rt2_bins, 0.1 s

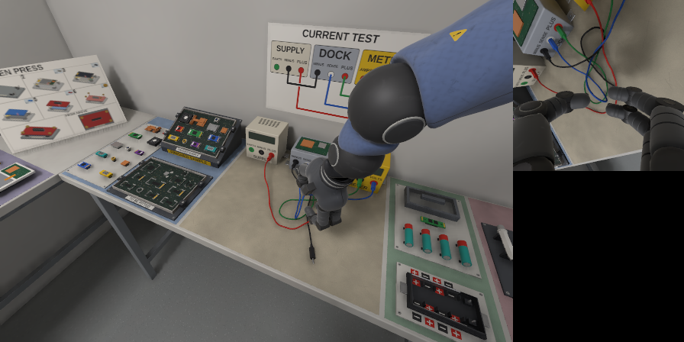R 542 106 87, 36 26 -89, -56 -70 -43, 25, tips 0 -24 159, 15 23 160, -15 23 160. Camera 130 37 529, 67 36 -65, 47 -88 0

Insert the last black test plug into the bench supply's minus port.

0 120 123 128 113 130 155 214 128 128 128 128 128 128 128 128 128
